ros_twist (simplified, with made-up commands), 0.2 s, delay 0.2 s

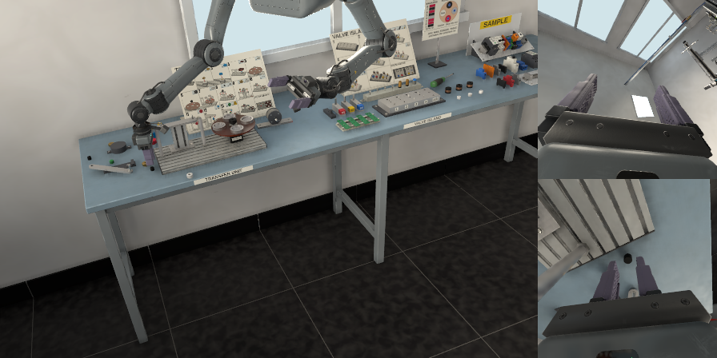R 538 -326 870, 0 0 -100, 71 71 0, 30. L 422 290 1241, 96 -6 28, 18 90 -40, 94. Base. Camera 1510 1220 1871, -61 -57 -55, -64 76 -9

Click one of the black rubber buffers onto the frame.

right_twist: {linear: {x: 0.005, y: 0.000, z: -0.081}, angular: {x: 0.00, y: 0.00, z: 0.00}}
right_gripper: {position: 0.030}
left_twist: {linear: {x: 0.000, y: 0.000, z: 0.000}, angular: {x: 0.00, y: 0.00, z: 0.00}}
left_gripper: {position: 0.094}
cmd_vel: {linear: {x: 0.000, y: 0.000}, angular: {z: 0.00}}
